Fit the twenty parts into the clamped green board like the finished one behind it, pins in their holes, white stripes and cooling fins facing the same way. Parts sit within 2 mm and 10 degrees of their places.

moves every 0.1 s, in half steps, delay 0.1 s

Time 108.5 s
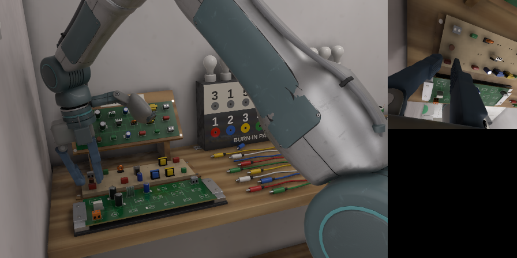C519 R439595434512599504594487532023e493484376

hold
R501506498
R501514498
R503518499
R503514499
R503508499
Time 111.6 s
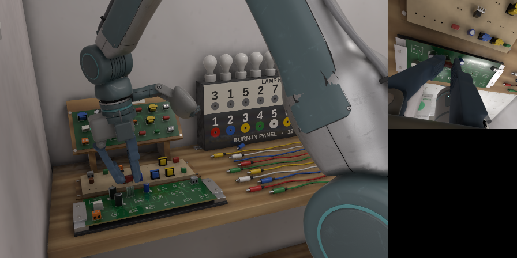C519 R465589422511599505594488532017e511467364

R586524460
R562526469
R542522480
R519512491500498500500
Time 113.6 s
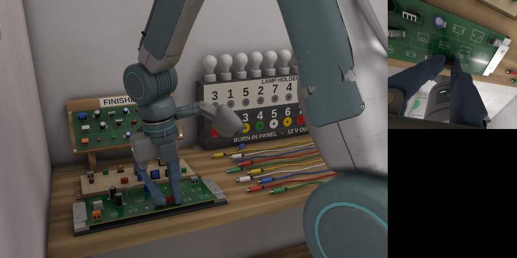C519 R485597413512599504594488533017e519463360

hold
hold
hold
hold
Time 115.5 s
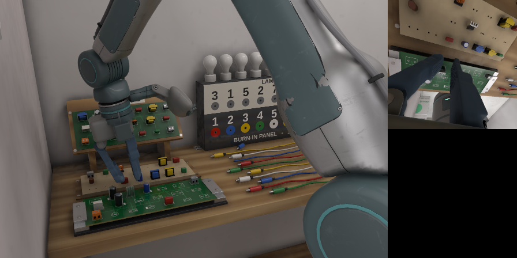C519 R460591432515599507593484532021e504473370

R407500568
R416506560504498500500
R431510550504498500500
R452516534
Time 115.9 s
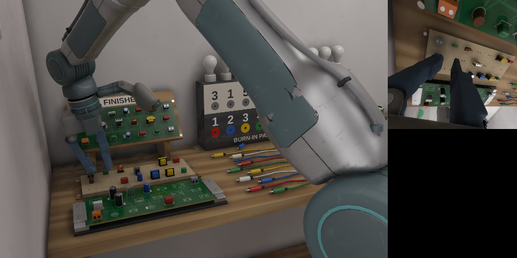C519 R441591445516598510593482532021e492486379

R471514522
R488508509
R496502502502500501500
hold
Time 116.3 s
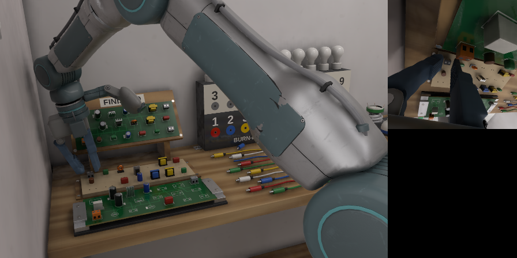C519 R433595450516598511593481532021e487494383

hold
hold
R503496499
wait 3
R503506499
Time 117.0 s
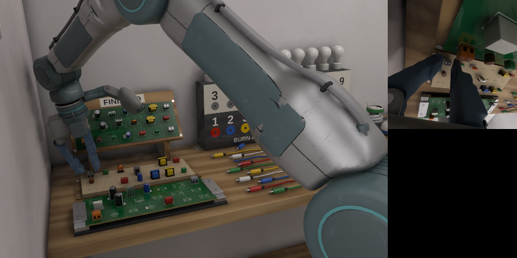C519 R433595450516598512593481532021e487494383

R504514498
R504518498
R503514499
hold
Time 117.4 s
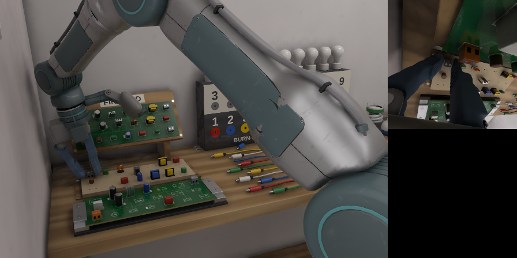C519 R433597450516598512593481532021e487494383

R503504499
R501500498
R501498498500500500488
hold
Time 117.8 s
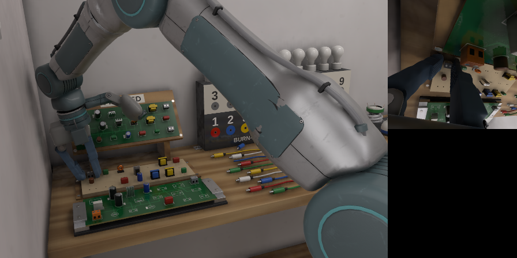C519 R433599450516598512593481532021e486495384

hold
R503498499
hold
hold
R501498498500500500493
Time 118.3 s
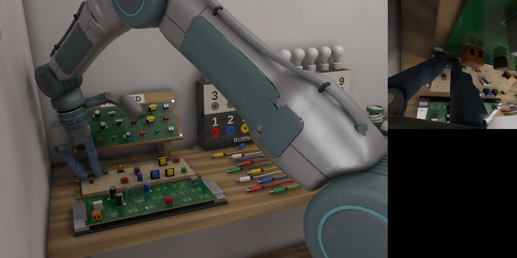C519 R433599450516598512593481532015e486495384

hold
hold
R503492499
R503486499
R512476495
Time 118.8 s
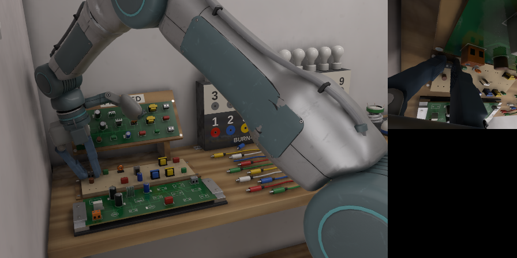C519 R433598450516598512593481532015e486495383

R525472489
R549470480
R571474470
R596482459
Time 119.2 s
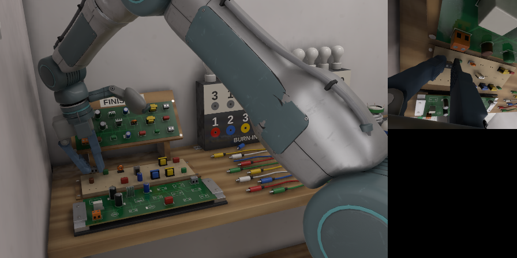C519 R438594448516598512593481532015e490490381

R613490450
R624496447
R625496445
R626498444
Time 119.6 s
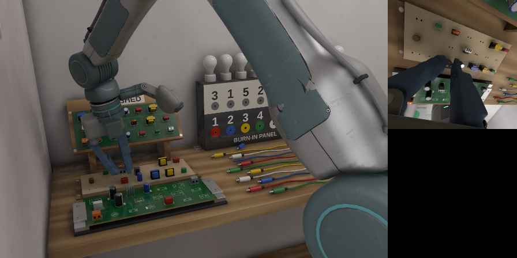C519 R459592439515598512593482532015e503476374

R626498444
R626498446
R621498448
R604506452
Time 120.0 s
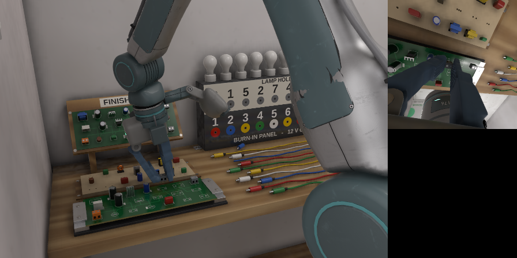C519 R483592428515598512593482532015e517465364

R586512460
R560514473
R538510483
R517504491500500500500
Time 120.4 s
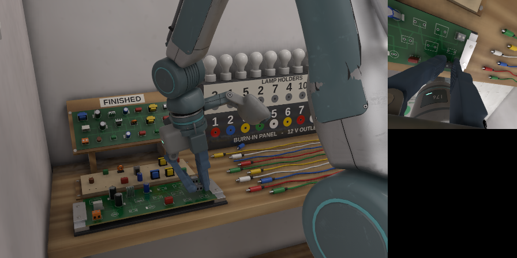C519 R501594420515598512593482532015e526461359

R506500497
hold
hold
hold
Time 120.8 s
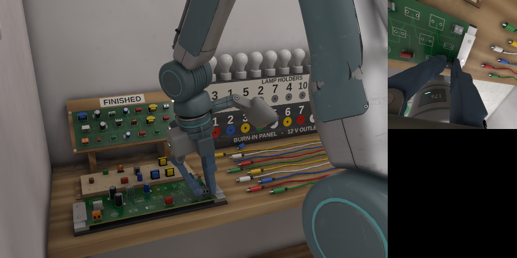C519 R503595419515598512593482532015e526461358

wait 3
R501500498500502500500
R501502498
R501506498
R501506498
R501504498
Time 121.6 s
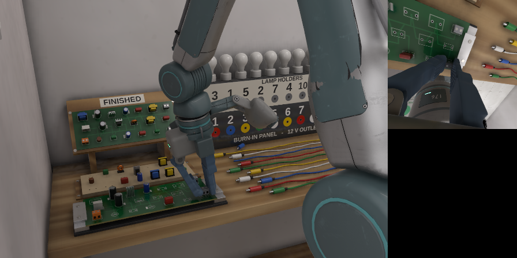C519 R503596419516598511593482531015e526461359

hold
hold
hold
R501500498500500500510
R501502498500500500504
